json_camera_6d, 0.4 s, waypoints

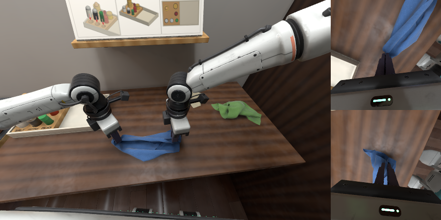R 37 113 496, 0 66 75, 18 74 -65, 10. L -198 119 493, 0 66 75, 67 55 -49, 2. Base. Head 3 49. Camera 1303, 0 -66 -75
{"right": {"position": [0.037, 0.113, 0.496], "rotation": [0.984, -0.135, 0.120, 0.181, 0.741, -0.647], "gripper": 0.010}, "left": {"position": [-0.198, 0.119, 0.493], "rotation": [0.740, -0.505, 0.444, 0.672, 0.554, -0.491], "gripper": 0.002}, "base": [0.000, 0.000, 0.000], "head": [0.052, 0.850]}

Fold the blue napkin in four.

{"right": {"position": [0.041, 0.098, 0.477], "rotation": [0.984, -0.138, 0.114, 0.179, 0.740, -0.649], "gripper": 0.006}, "left": {"position": [-0.200, 0.103, 0.475], "rotation": [0.743, -0.502, 0.443, 0.670, 0.553, -0.496], "gripper": 0.000}, "base": [0.000, 0.000, -0.001], "head": [0.050, 0.848]}
